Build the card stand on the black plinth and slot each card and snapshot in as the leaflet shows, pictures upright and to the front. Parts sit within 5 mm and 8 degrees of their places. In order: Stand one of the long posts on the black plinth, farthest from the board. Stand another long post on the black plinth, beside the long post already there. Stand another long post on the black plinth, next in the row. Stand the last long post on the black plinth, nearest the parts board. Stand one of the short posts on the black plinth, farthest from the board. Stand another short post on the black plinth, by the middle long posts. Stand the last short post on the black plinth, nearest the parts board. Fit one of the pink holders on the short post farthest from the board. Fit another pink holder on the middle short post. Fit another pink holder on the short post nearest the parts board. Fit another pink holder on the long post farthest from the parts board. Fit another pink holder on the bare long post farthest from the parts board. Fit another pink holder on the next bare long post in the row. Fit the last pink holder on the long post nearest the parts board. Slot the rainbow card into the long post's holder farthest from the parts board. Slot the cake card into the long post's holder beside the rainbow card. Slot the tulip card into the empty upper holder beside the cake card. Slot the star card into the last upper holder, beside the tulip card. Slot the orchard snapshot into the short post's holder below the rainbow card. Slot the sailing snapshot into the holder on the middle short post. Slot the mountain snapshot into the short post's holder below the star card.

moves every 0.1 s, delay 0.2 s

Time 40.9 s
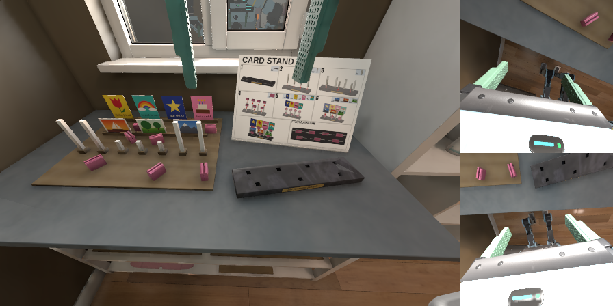C541 R508515295501600500599499514110e575496288 L412532285500600500599500515110e378491217 E492541

hold
B501501497
B503502489
B505503477
B508505466
B510507456
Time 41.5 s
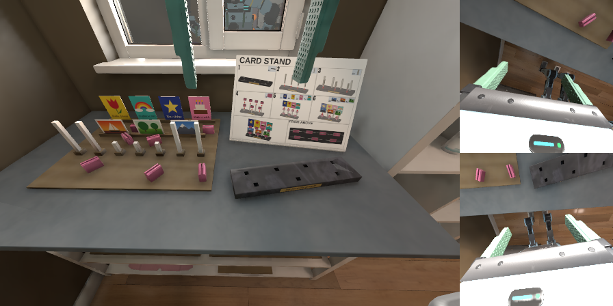C541 R508515295501600500599499514110e574496289 L412532285500600500599500515110e378491216 E492541

B512508447
B514509438
B516510432
B517511428
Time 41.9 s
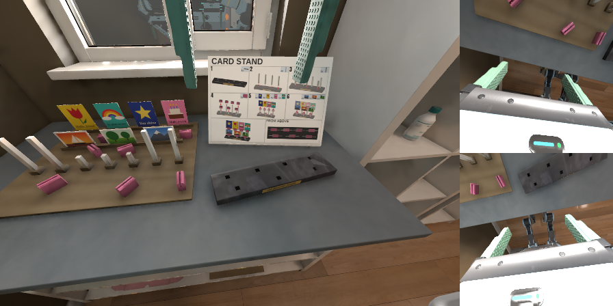C541 R508515295501600500599499514110e573496289 L412532285500600500599500515110e378491213 E492541

B518511424
B519511422
B519512422
B518511424
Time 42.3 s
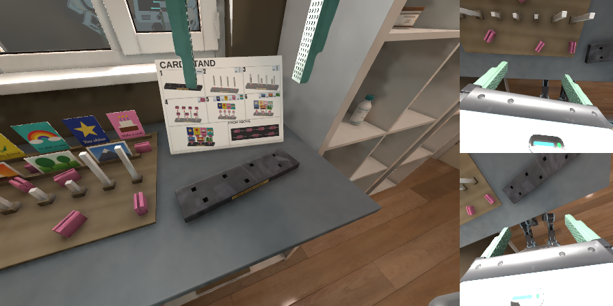C541 R508515295501600500599499514110e573496289 L412532285500600500599500515110e378491212 E492541

B517510428
B515510433
B514509440
B512508448
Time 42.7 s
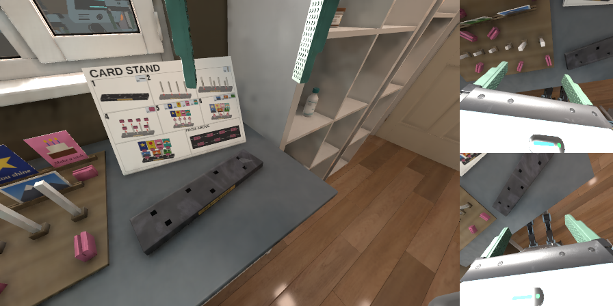C541 R508515295500600500599500514110e573496289 L412532285500600500599500515110e378491213 E492541

B510506458
B507505467
B505504478
B502502489
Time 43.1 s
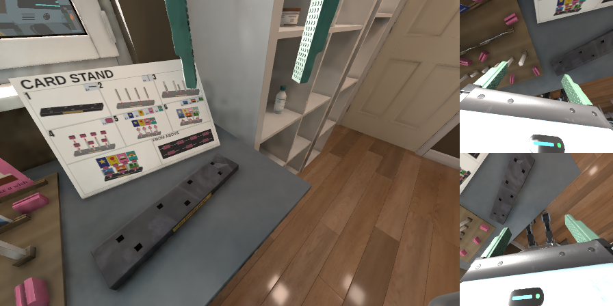C541 R508515295500600500599499514110e574496288 L412532285500600500599500515110e378491215 E492541

hold
hold
hold
hold
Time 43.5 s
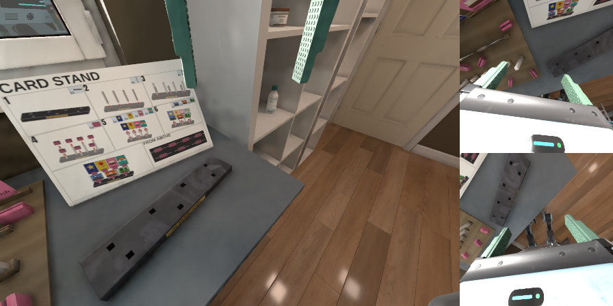C541 R508515295501600500599499514110e575496288 L412532285500600500599500515110e378491217 E492541

hold
R500497499 L500497500
R500491499e501490496 L500491499e504487496
R500484499e502481495 L500484499e506476493
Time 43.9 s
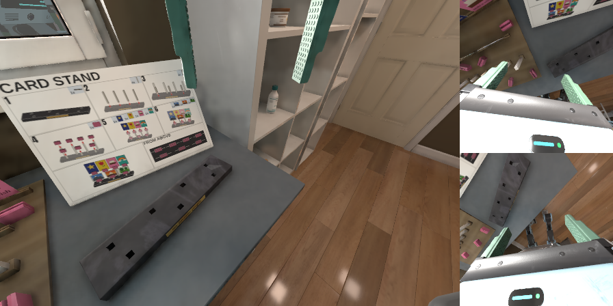C541 R508514295501600500599499514110e575496288 L412531285500600500599500515110e378491217 E492541

R501478498501500500500e501477494 L501477499501500500500e506471494
R501475499e499477495 L501474499e507472495
R500474501e497477494 L500474500e507473496
R499478501e499480495 L499479500e505476497
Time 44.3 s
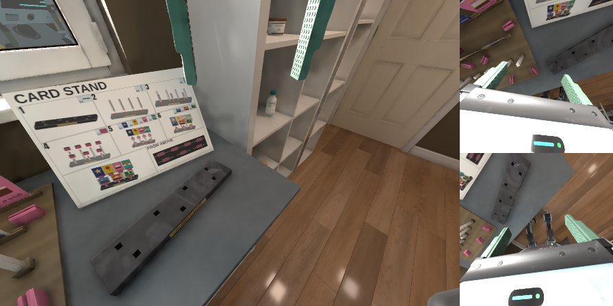C541 R508514296501600501599499514110e575496289 L412531287500600501599500515110e380490217 E492541

R499481500e500481496 L500482500e503478498
R500480500e500480496 L500480500e504478498
R500480500e500480496 L500479501e504478499
R500481500e500481497 L500481501e503479499
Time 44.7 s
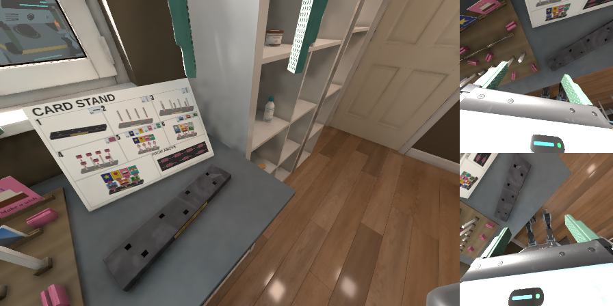C541 R508513299501600501599499514110e574496289 L412530289500600501599500515110e382488218 E492541

R500481501e500480497 L500481500e503479499
R500480501e500480496 L500480500e503478499
R500480501e500479496 L500480500e504478499
R500483501e500481497 L500483501e503479499
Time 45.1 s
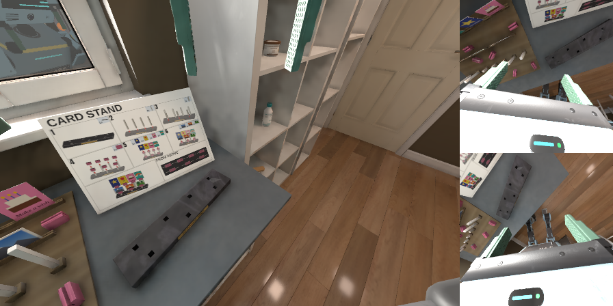C541 R507513302501600501599499514110e573495289 L411531292500600500599500515110e384487220 E492541

R499489501e502485499 L500489501e501482500
R499496501499500500500 L500497501499500500500
R500500501
hold
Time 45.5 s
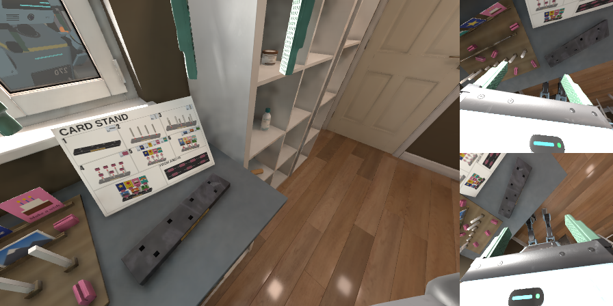C541 R507515304501600501599499514110e573496291 L411533294500600500599500515110e384487222 E492541

hold
hold
R506504499 L498504498501502500500
R513509499 L496510497502505500500
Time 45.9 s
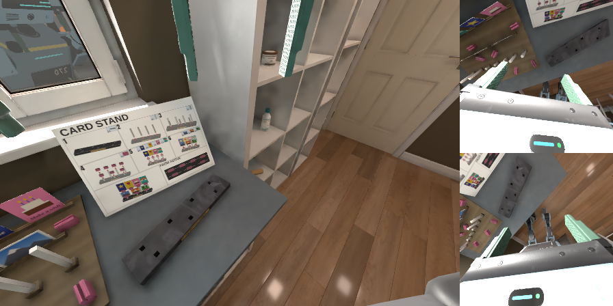C541 R507516304501600500599499514110e573496291 L411533294500600500599500515110e384487222 E492541

R521516498 L494518494503509500500
R528521497 L492524491503513500494
R535526496 L489530489504515500500
R539528496e544518497 L488533488505517500473
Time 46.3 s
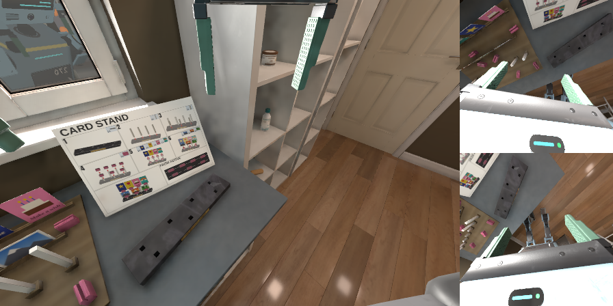C541 R514521303501600500599499514110e579499292 L409539292500600503600499505110e381490220 E492541

R540529496 L488534488505517500500
R540529496500500500500 L488533488504517500460
R540530496 L489533488504517499460
R540530496 L489534488504517498460
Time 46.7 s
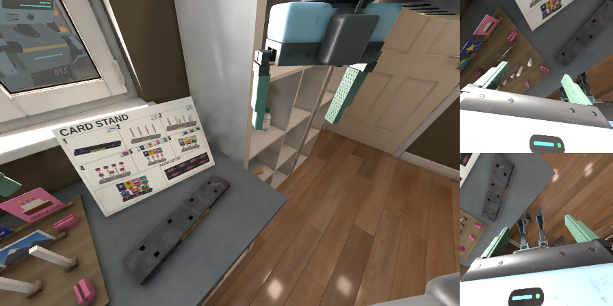C541 R531534301501600501599499514110e597507291 L404553287502599510598500479106e370502213 E492541

R540529496e540522482 L489534487504517498460
R539529496500501500500 L489534487504517499466
R536527496 L490534488504517498500
R532524497 L491535489504517498500
